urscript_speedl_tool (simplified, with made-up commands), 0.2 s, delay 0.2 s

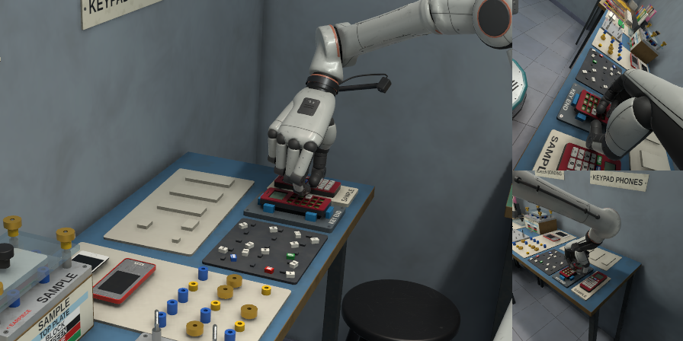R 131 667 1516, 0 100 0, -47 0 -88, 6, tips 24 47 155, 25 87 157, 9 61 105, -14 57 94, -31 55 85. Base. Camera 705, 2 38 92, 100 -5 0

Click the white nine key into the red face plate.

speedl(in_tool([-0.042, 0.114, -0.036, 0.00, 0.01, 0.46]), a=5)
rq_move(244)
set_thumb([0.000, 0.000, 0.000])
set_index([0.000, 0.000, 0.000])
set_middle([0.000, 0.000, 0.000])
set_ring([0.000, 0.000, 0.000])
set_little([0.000, 0.000, 0.000])
set_base([0.000, 0.000, 0.00])
